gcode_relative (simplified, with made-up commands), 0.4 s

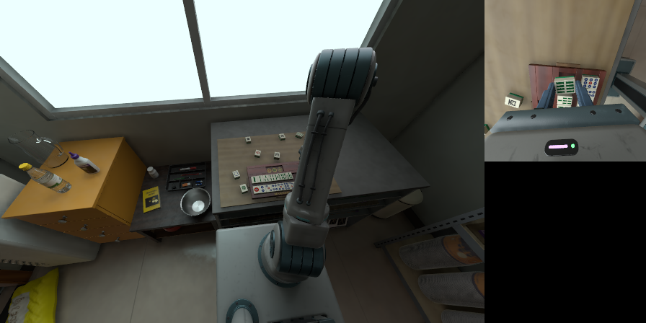R 420 -209 78, 1 1 -100, -98 -19 -1, 39. Base. Camera -2 143 734, 61 -7 -79, -11 -99 0

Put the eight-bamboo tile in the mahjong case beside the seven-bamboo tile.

G91 G1 X-2.0 Y23.6 Z-10.4 A-0.1 B0.5 C-7.1 S29.0
